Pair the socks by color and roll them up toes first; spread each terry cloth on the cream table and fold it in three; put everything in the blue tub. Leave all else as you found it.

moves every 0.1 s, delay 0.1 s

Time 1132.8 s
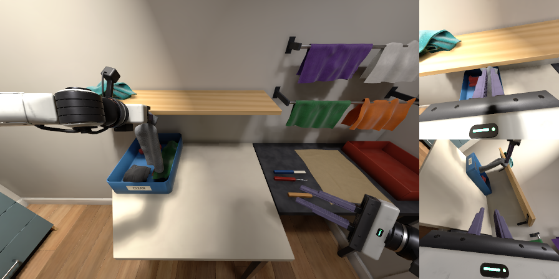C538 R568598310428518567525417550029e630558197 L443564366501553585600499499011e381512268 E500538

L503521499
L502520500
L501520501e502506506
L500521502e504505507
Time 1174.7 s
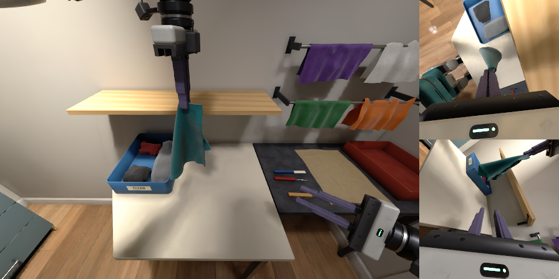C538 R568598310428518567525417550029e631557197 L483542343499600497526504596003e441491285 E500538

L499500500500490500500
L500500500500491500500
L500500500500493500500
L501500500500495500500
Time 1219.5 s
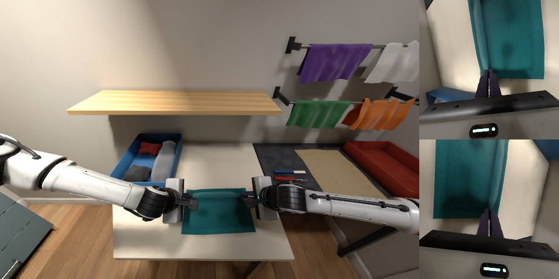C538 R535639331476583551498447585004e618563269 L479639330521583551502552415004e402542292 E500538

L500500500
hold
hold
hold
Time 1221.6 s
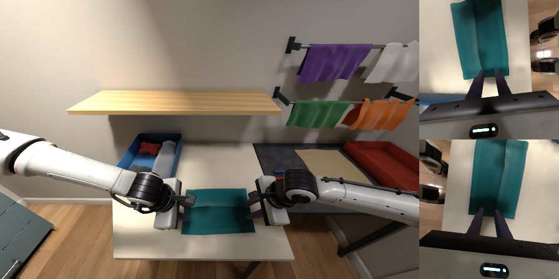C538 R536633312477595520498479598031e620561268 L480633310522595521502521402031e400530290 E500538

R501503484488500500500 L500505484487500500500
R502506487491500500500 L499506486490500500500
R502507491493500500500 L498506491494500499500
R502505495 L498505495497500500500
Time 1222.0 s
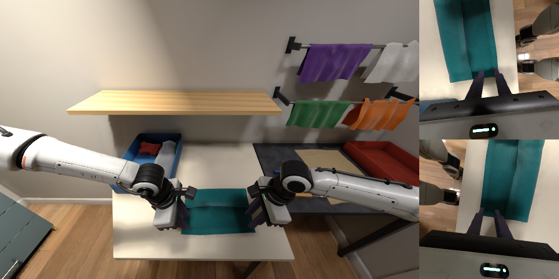C538 R536634305477597503498497600031e618561270 L480634303522597503502503400031e401530290 E500538

hold
hold
hold
R500506500 L500505500
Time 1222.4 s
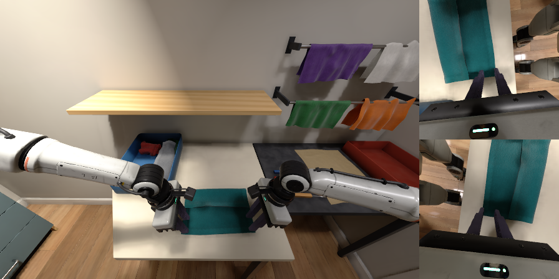C538 R536636303478597499498500600031e618561270 L479636302522597501502500400031e400531290 E500538

R500511499 L500510500
R500513499500501500500 L500513500
R500511500 L500512500
R500507500 L500507500
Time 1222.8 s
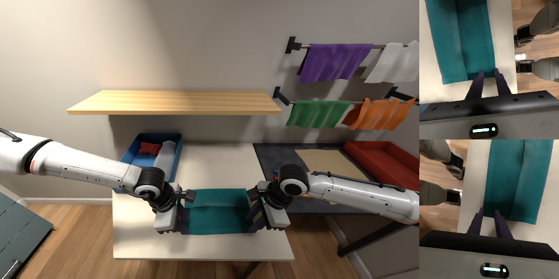C538 R536639303478597499498500600031e618563270 L479639302522597501502500400031e401534291 E500538

hold
R500500500
hold
hold
R500501500 L500502500
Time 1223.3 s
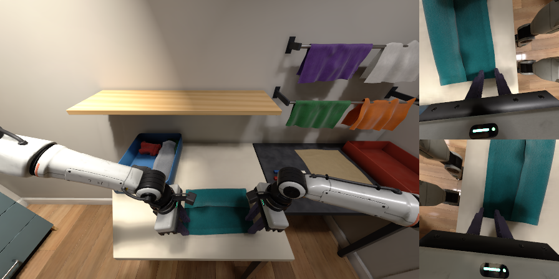C538 R536641303478597500498500600031e618564269 L479641302522597501502500400031e402535291 E500538

R500503500 L500503500
R500504500 L500504500
R500504500 L500504500
R500504500 L500505500
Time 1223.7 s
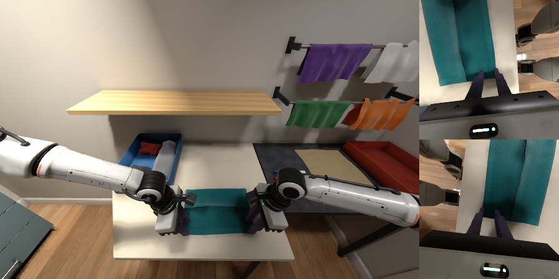C538 R536642303478597500498500600031e617564269 L479642302522597501502500400031e402535292 E500538

R500504500 L500505500
L500505500
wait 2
R500504500500500500497 L500505500499500500497
hold
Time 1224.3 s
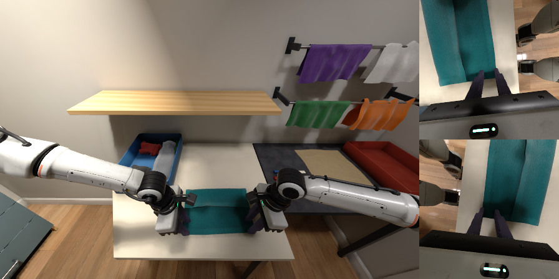C538 R536642304478597500498500600031e617564270 L479642303522597501502501400031e402536292 E500538

R500503500 L500504500
R500503500499500500508 L500504500500500499496
R500504500499500500497 L500504500500500499508
L499504499499500500497
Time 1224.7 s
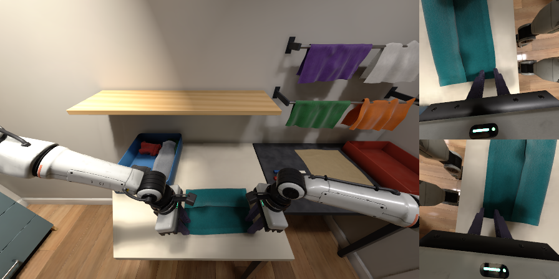C538 R536642304478597500498500600028e617564270 L479642303523597501502501400027e402536292 E500538

hold
R500504500500500500508 L500505499
R500503500500500500497 L499505499500500500496
L499505499500500500508
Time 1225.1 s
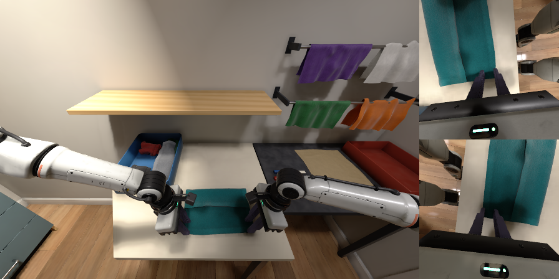C538 R536642304478598500498499600025e617564270 L479642303523597501502500400027e402536292 E500538

R500504500 L499505499499500500497
R501505499499500500497
hold
R501504499499500500497 L499504500
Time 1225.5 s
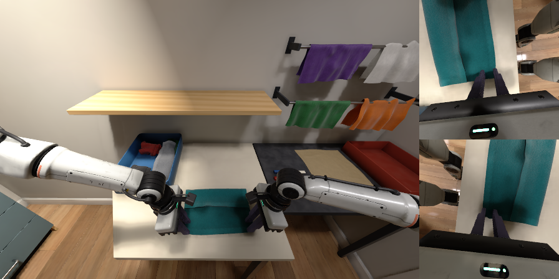C538 R536642304478597500498499600020e617564270 L479642302523597501502500400025e402536292 E500538

hold
R501505499500500499497 L499505499500500501497
hold
R501505499499500500497 L499504499499500500497
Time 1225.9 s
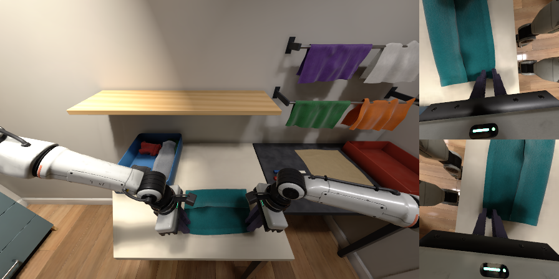C538 R536642304478598501498499600015e617564270 L479642303523597501502501400018e402536292 E500538

hold
R501505499499500500497 L499505500499500500497
R501504499
R501504500499500499497 L499505500499500501497
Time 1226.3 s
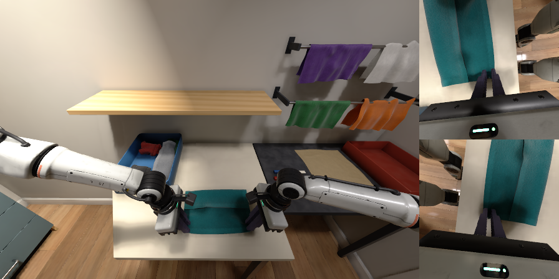C538 R536642304477597500498499600011e617564270 L479642303523597501502500400014e402536292 E500538

hold
R501504500500500500497 L499505499500500500500
hold
hold
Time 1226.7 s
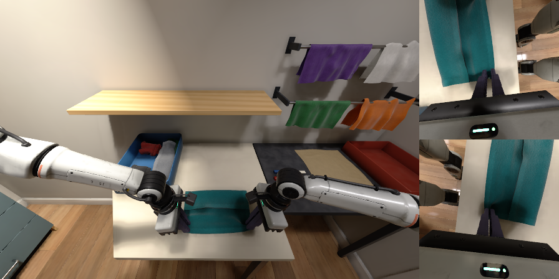C538 R536642304477597500498499600004e617564270 L479642303523597501502501400012e402536292 E500538

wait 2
R501504499499500499508
L499504499
hold
L499505499499500500497
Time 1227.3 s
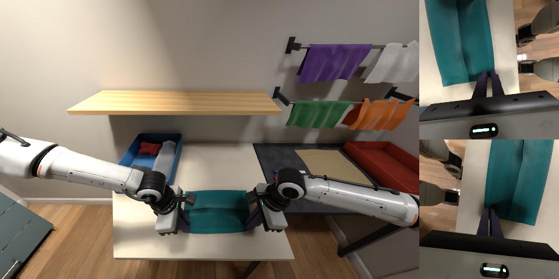C538 R536642304478598500498500600004e617564270 L479642302523597501502501400012e402536292 E500538

L499505499499500500508
hold
hold
L499505499499500501497
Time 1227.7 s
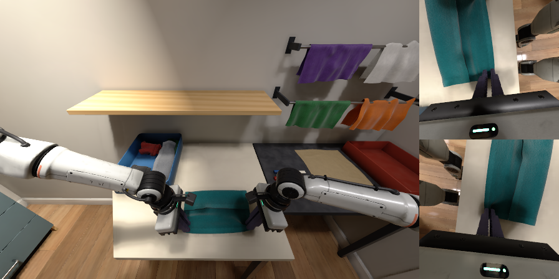C538 R536642304478598500498500600005e617564270 L480642303523597501502500400011e401536292 E500538

hold
hold
L499505499500500500508
hold
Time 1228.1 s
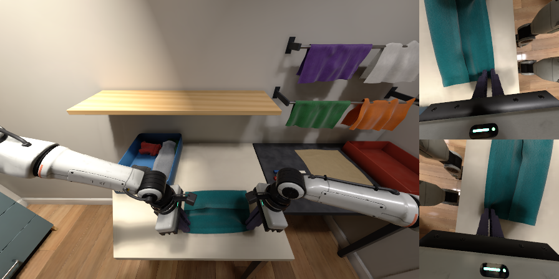C538 R536642304478598500498500600005e617564270 L480642303523597501502500400009e402536292 E500538

L498505499499500500497
hold
L499505499499499501497
hold
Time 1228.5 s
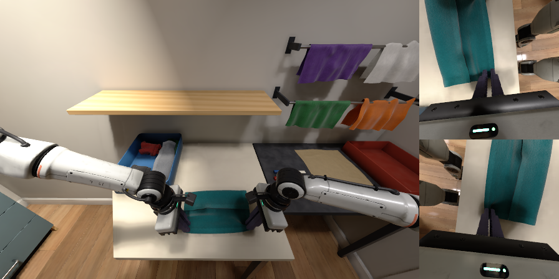C538 R536642304478598500498500600005e617564270 L480642303523597501502500400008e401536292 E500538

L498505499499500500497
L498505499499500500497
hold
hold
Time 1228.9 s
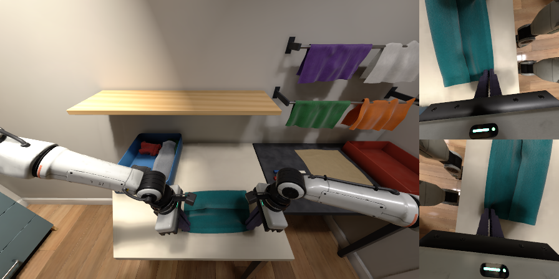C538 R536642304478598500498500600005e617564270 L480642302523597501502500400005e401536292 E500538

R501504500500500500504 L498505499500500501504
L498505499500500501504
hold
hold
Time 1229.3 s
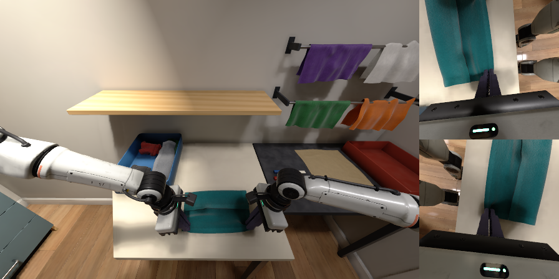C538 R536642304477597500498499600004e617564270 L480642303523597501502501400003e402536292 E500538

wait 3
R501500500498500499500 L498501500498500500500
R501495501496500499500 L498496501496500501500
R500489503494500500500 L499489503494500501500
R500484505493500500500 L500484505493500500500
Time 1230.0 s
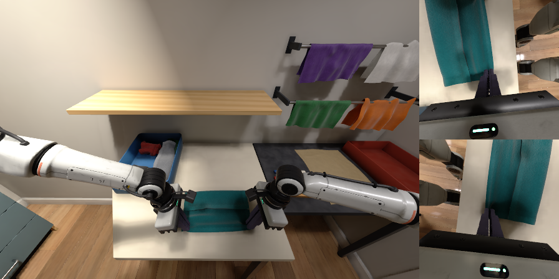C538 R536640304478597496498503600004e617564270 L479641302522597497502497400003e402535291 E500538

R500483508491500499500 L499483508491500500500
R500485511490500499500 L499484511489500500500
R500487513489500500500 L500487512489500500500
R500490513489500500500 L500491513489500500500
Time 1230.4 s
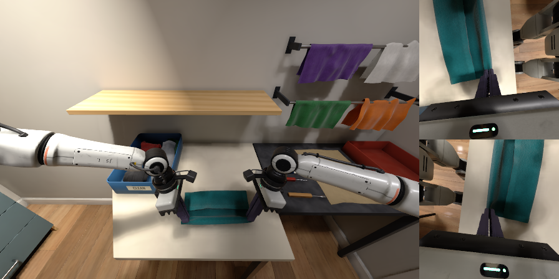C538 R536633308478596483498517599004e613562275 L479633307523596483502482402003e402534291 E500538

R500492515489500500500 L499493515489500500500
R500494516489500499500 L500494517489500500500
R500496517489500499500 L500496517489500500500
R500498517489500499500 L499498517489500500500
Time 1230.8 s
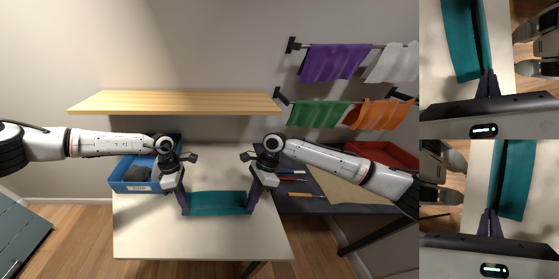C538 R536630314478592466498534594004e605562283 L479630313523592467502466406003e407538294 E500538

R500501517490500500500 L499501517490500500500
R500504518490500500500 L500504517490500500500
R500506517491500499500 L500506517490500500500
R500508516492500499500 L499508516491500500500
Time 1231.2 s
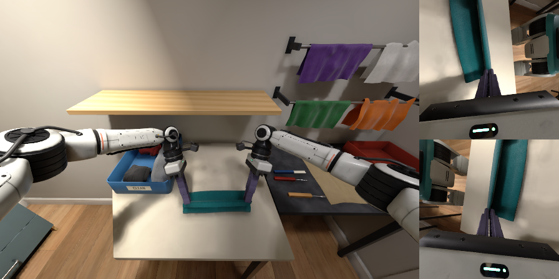C538 R536630322478585451498549587004e592562290 L479631321523585452502450413003e417545298 E500538

R500510515493500499500 L499510515493500500500
R500512514495500499500 L499512515495500501500
R501511511497500499500 L499512512497500501500
R502509507498501499500 L499509507498500501500
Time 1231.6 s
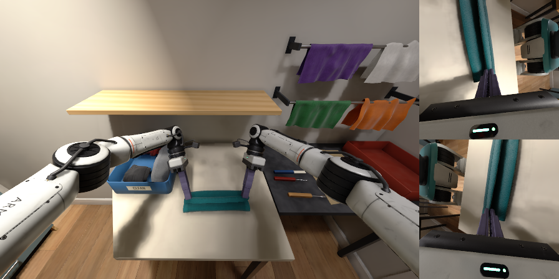C538 R535635328479579443498558581004e573563296 L479635327523579443501441419003e435555299 E500538

hold
L500501501
R500500501500500500500
hold
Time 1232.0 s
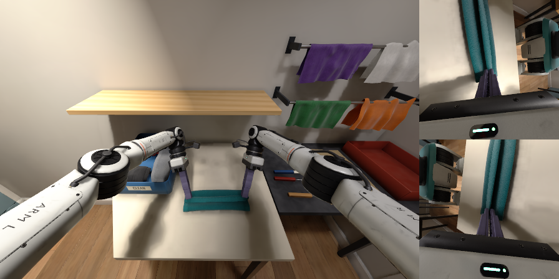C538 R536636329479579442499559581004e565563297 L479637328523578442501440420003e444559299 E500538

hold
hold
R501500500500500500525 L500500500500500500526
hold
hold
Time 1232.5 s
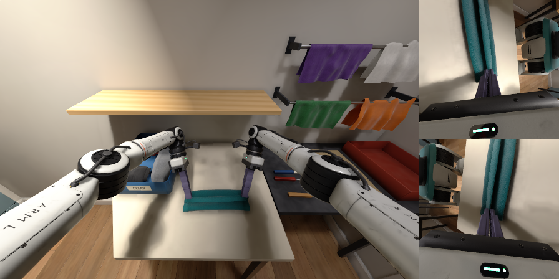C538 R536636329479579442499559581004e564563297 L479637328523578442502440420003e444559298 E500538

hold
hold
L500500500
hold
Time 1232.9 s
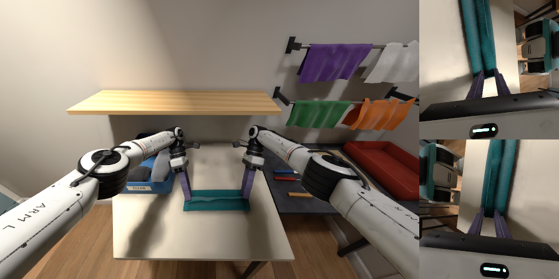C538 R536636329479579442499559581029e564563297 L479637328523578442502440420029e444559298 E500538

hold
hold
R499498503501500500500 L500498503502499499500
R499496507504499500500 L500495507505499499500
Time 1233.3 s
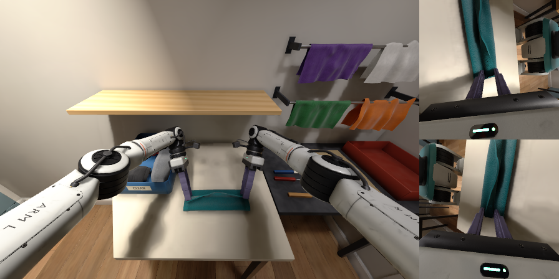C538 R536636329479579442499559581029e564563297 L479637328523578442502440420029e444559298 E500538

R499495514509499500500 L499493514510499500500
R500495519513500500500 L500494520514500500500
R500493519515500501500 L499493520515500500500
R499490516516500501500e539491494 L499490516515500500500
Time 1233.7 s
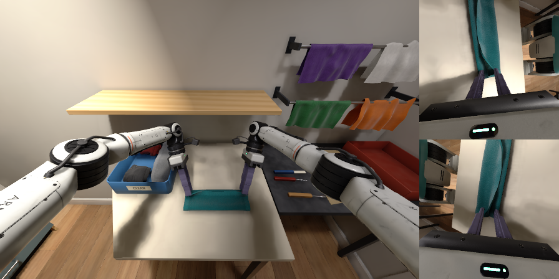C538 R536634335479585452498549587029e572561297 L479634334524586454502452412029e433552300 E500538

R499488512516501501500e539489492 L499487512516500501500e468471498
R500486509515500501500 L500486509516500501500e471471495
R500485505514500501500 L500485504514500500500
R499485500512500501500 L500485500511500500500
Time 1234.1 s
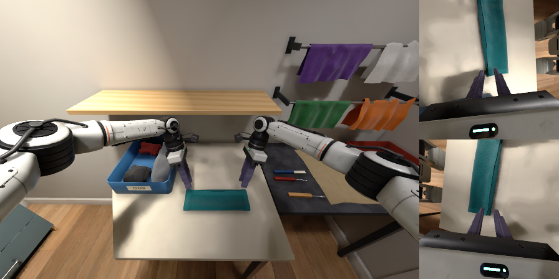C538 R536629341479594474498526597029e588557294 L478629340523594476502475403029e421541299 E500538

R499485494510500500500 L500485495510500500500
R500484491510500500500 L501485491510500500500
R500487491508500501500 L500487490508500500500
R500491491505499501500 L500491491505500500500
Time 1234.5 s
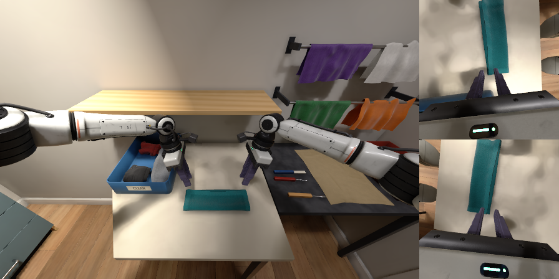C538 R535622339478597491498508600029e600554288 L479623338523597493503492400029e411531295 E500538

R500496495502499500500 L501496495
L500499498
L500500500500500500500
hold
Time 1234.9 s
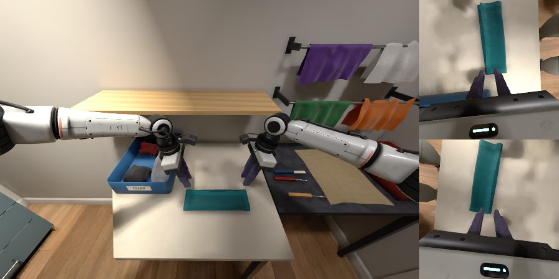C538 R536620337478597496498503600029e604553286 L479620335523597497503497400029e408528294 E500538

hold
R507497498502501502500 L504499499500500499525
R515494496503502505500 L509498498500500497500e501498500
R524492494505502508500 L515497496501500496500
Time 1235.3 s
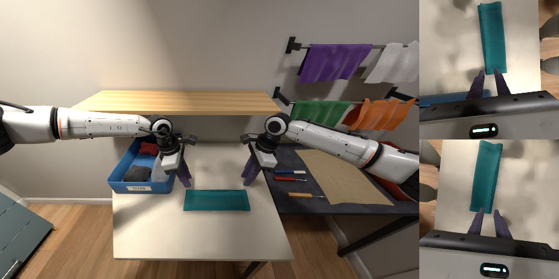C538 R537619336477597497498502600029e605553285 L479620335523597498503497400029e408528294 E500538

R529490493506502510500 L519497495501501496500
R530488492507503511500 L522498495501501495500
R528489490507503511500 L523499495501500495500
R525489490506503511500 L524499495501500495500
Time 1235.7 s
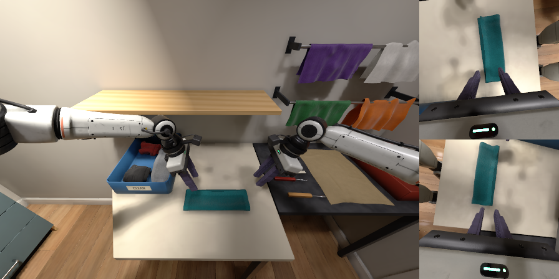C538 R548615334464593507502493600029e620553270 L487619334530596499502498400054e409528294 E500538

R523489490506503511500 L526500495501500494500
R521489489507503512500 L528501495501500494500
R520489486507503514500 L529502495501500493500
R518489485507503514500 L531503495500500493500
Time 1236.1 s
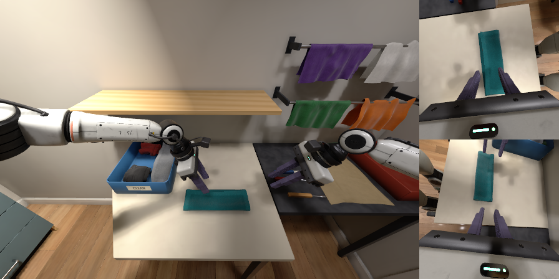C538 R559610329449584519509483598029e632550251 L499619331537593500502499400054e412530296 E500538

R516489485507503514500 L533505495500500493500e516506506
R514490485506503514500 L533507496500500493500e517508506
R513490485506503513500 L533508496501500493500e514514505
R511491486507503512500 L532509496501500494500e516514505
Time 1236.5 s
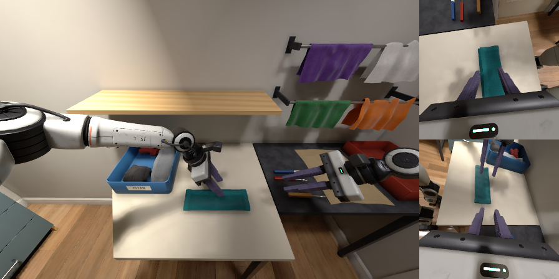C538 R566605322434568530518476595029e637543233 L513621329547588500501499400054e418534298 E500538

R509492487506502512500 L531511496500500494500
R508493488506502512500 L530515497500500494500
R507493490506503511500 L529518498500500494500
R505494491505502508500 L523515499501500496500
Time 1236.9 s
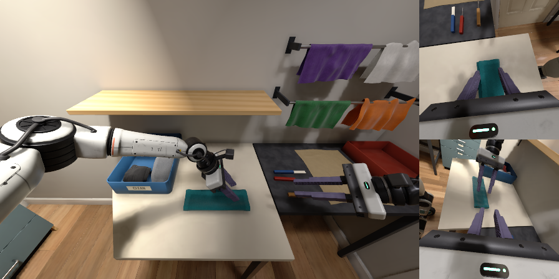C538 R571602316424552539527471592029e638536223 L527626327555584500501499400054e426541300 E500538

R503496494503501506500e500504491 L516511499501500497500
R500498497502500504500e500512491 L509507499e503507499
R499499499501500502500 Le502501500
hold
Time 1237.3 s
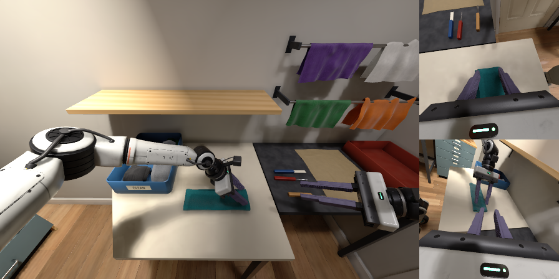C538 R572599313421542544533469589029e637536218 L535631327559581500501500400054e431546301 E500538

hold
hold
hold
L501501500
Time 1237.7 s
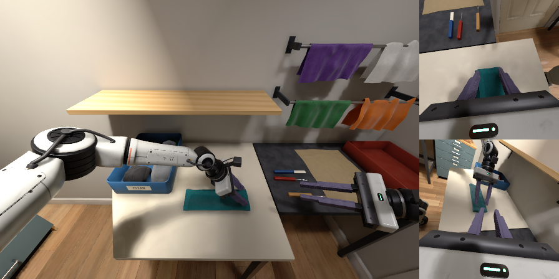C538 R572600313420542544533469589029e637537218 L535631327559581501501500400054e431547300 E500538

L501504501
L501507500
L502508500
L502509500
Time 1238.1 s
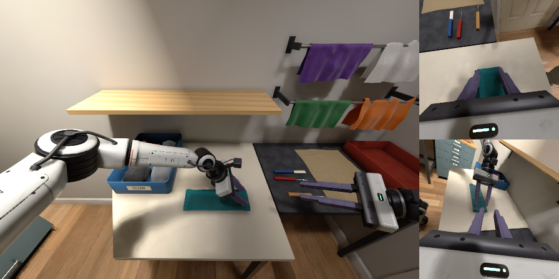C538 R572600313420542544533469589029e637537218 L535633327559581501501500400054e432548300 E500538

L502509500
L501507500500499500500
L501505500
hold
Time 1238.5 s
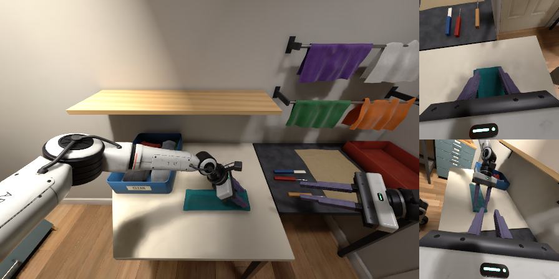C538 R572600313420542544533469589029e637537218 L536637327559581501502500400054e433550300 E500538

L500501500
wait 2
L500501500
L500503500
L500504500
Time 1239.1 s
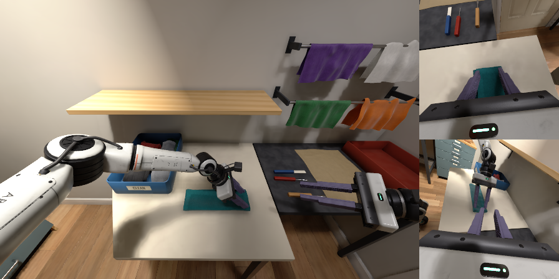C538 R572600313420542544533469589029e637537218 L536637327559581501502500400054e433551300 E500538

L500504500
L500505500
L500505500
hold
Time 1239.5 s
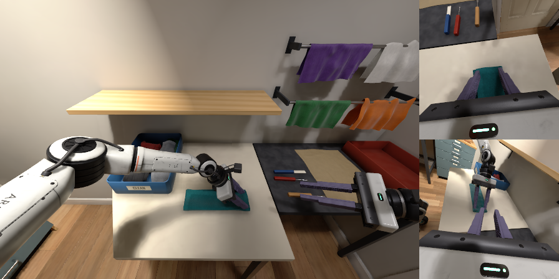C538 R572600313420542544533469589029e637537218 L536639327559581501502500400054e434552300 E500538

L499503499
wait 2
L499503499499500500497
L499503499499500500496
L499504499500500501508
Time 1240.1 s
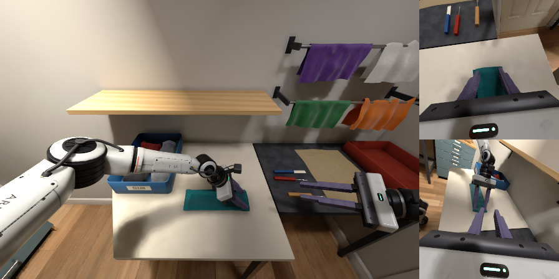C538 R572600313420542544533469589029e637537218 L536639327559580501502500400054e434553300 E500538

L499505499
L500505499499500501497
L499505499499500500500
L499505499
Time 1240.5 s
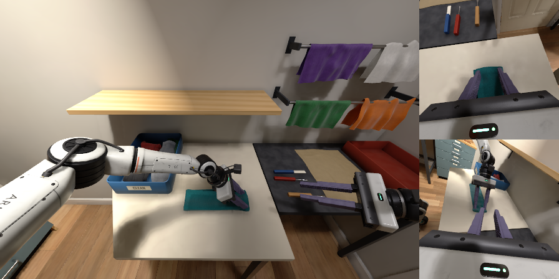C538 R572600313420542544533469589029e637537218 L536639327559581501502500400050e434553300 E500538

hold
L499506499499501501497
hold
R500500501 L499506499500500501497
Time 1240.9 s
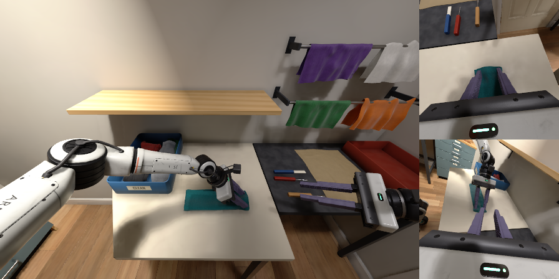C538 R572600313420542544533469589029e637537218 L536640327560580501502500400045e434553300 E500538

hold
L499505498499500501497
hold
L499506498499500501497
